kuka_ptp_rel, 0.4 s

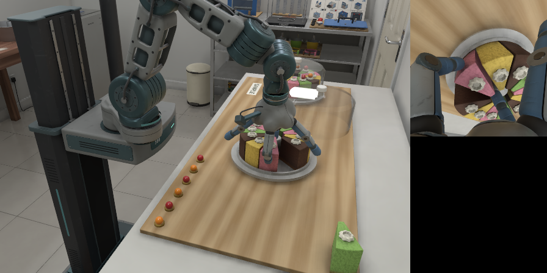R joints 43 -40 13 113 -24 53 -74, 524 -34 95, -1 25 -97, -1 97 25, 72, tips 0 -45 157, 119 0 143, 0 46 157, -115 0 145. Torso joints 586. Base. Camera 622 -848 574, -29 82 -49, 94 33 0

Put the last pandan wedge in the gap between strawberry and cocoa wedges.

PTP_REL {A1 0.03, A2 0.03, A3 0.04, A4 -0.02, A5 -0.05, A6 0.00, A7 -0.02}
GRIP(95.7)
SET_thumb({thumb_x 0.0, thumb_y -9.3, thumb_z 0.1})
SET_index({index_x 3.5, index_y 0.0, index_z -4.0})
SET_middle({middle_x 0.0, middle_y 10.0, middle_z 0.0})
SET_ring({ring_x -7.4, ring_y 0.0, ring_z -6.3})
